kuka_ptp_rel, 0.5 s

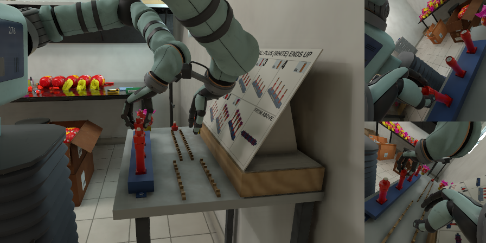R joints 111 43 -121 76 -25 59 92, 520 -71 932, -24 1 -97, 4 100 0, 30, tips 13 18 105, 18 60 105, 4 61 105. L joints 109 30 -107 88 -74 101 14, 390 54 905, 0 -1 -100, 95 -30 0, 18, tips 14 -26 104, 18 -55 105, 3 -56 105. Torso joints 230. Base. Camera 405 -629 1107, 14 95 -28, 99 -15 0

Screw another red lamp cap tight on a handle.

R: PTP_REL {A1 -0.03, A2 -0.04, A3 0.01, A4 -0.08, A5 0.00, A6 0.05, A7 -0.02}
R: GRIP(30.3)
L: PTP_REL {A1 11.44, A2 -9.65, A3 -6.79, A4 10.31, A5 -19.44, A6 0.42, A7 -37.83}
L: GRIP(2.8)
